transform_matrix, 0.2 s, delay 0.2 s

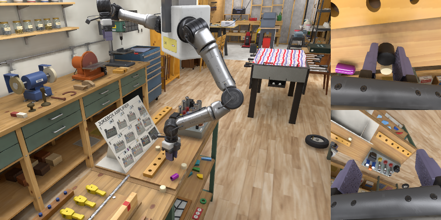R 416 -170 627, 0 0 -100, 0 -100 0, 94. L 226 346 61, 0 0 -100, -89 -47 0, 28. Base. Camera 624 1345 808, -32 -86 -41, -93 36 -2
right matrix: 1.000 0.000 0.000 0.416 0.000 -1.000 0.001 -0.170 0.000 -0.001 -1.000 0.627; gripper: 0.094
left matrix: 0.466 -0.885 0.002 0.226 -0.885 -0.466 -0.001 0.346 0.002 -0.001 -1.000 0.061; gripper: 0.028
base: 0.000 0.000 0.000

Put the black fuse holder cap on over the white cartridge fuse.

right matrix: 1.000 0.000 -0.001 0.415 0.000 -1.000 0.001 -0.170 -0.001 -0.001 -1.000 0.627
left matrix: 0.741 -0.671 -0.001 0.144 -0.671 -0.741 0.003 0.281 -0.003 -0.001 -1.000 0.103; gripper: 0.000
